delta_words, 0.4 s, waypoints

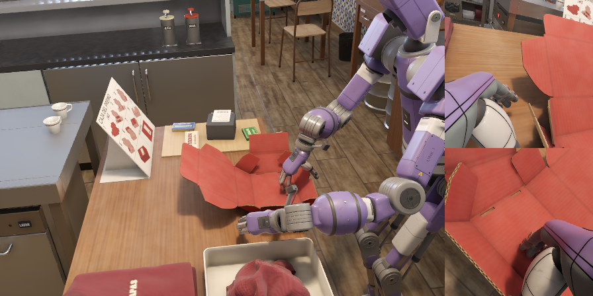R 226 910 1240, 31 95 9, -91 32 -27, 96, tips 15 -12 123, 21 106 124, 4 102 125, -13 107 121. L 64 888 1031, 6 69 73, 100 -9 1, 96, tips 15 13 123, 21 -106 124, 4 -106 125, -13 -107 122. Base. Camera 1764, -3 52 86, 100 6 0

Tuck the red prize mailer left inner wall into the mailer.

R right 4 down 10 away 2 tipaway 1 tipright 2t500500500i500501500m501521497 L left 1t500500500i500500500m500500500r500500500 B500500500
